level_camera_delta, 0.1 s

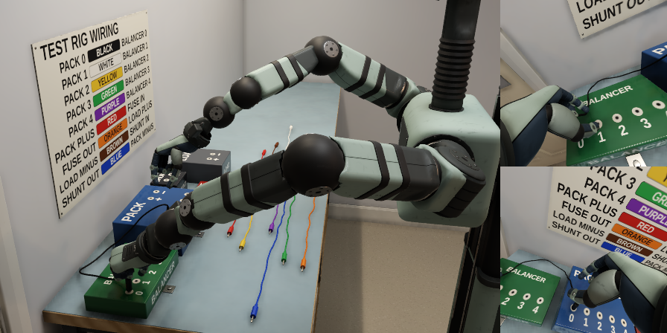R -192 490 1038, -20 90 -39, -90 -1 43, 12, tips 13 22 104, 13 57 105, 6 36 63, -9 34 55. L -235 610 864, -5 90 44, 100 2 6, 12, tips 13 -22 104, 13 -56 105, 5 -36 59, -9 -34 55. Base. Camera 678, 0 40 92, 100 -1 0

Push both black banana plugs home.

R499501500500500500500t500500500i500501500m500500500r500500500 L504520499500500498501t500500500i500499499m500500503r500500500 B500500500
